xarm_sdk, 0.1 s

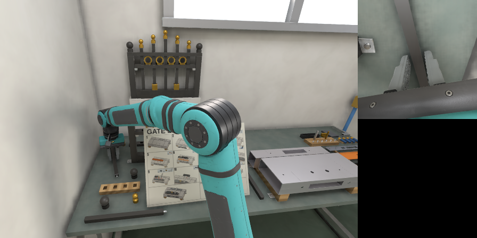R 737 244 21, 0 4 -100, 9 99 4, 25. Base. Camera -70 323 615, 78 -44 -44, -47 -88 3
arm.set_servo_cartesian([737.4, 244.2, 20.8, 177.8, 0.1, 174.7])
arm.set_gripper_position(196)
base.move(0.0, 0.0, 0.0)

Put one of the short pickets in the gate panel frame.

arm.set_servo_cartesian([732.8, 244.6, 41.6, 177.7, 0.1, 174.7])
